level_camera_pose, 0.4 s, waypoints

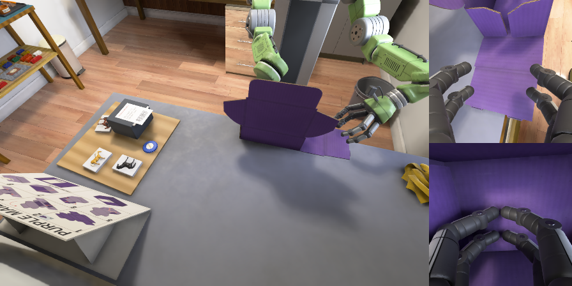R 142 630 528, 0 100 -1, 95 0 -32, 1, tips 18 -9 144, 18 8 144, -18 10 144, -18 -10 144. L 414 588 477, -74 66 -14, 9 30 95, 76, tips 18 46 146, 18 -46 146, -18 -46 147, -18 46 147. Base. Camera 645, -3 81 59, 100 4 0
R536658382500600499595500468001t500500500i500500500m500500500r500500500 L603647369426566486509530595076t500500500i500500500m500500500r500500500 B500500500

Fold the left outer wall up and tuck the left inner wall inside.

R536660383500600500595500468012t500495502i500505502m500504502r500496502 L624651372427537443470559575076t500501501i500500501r500501501
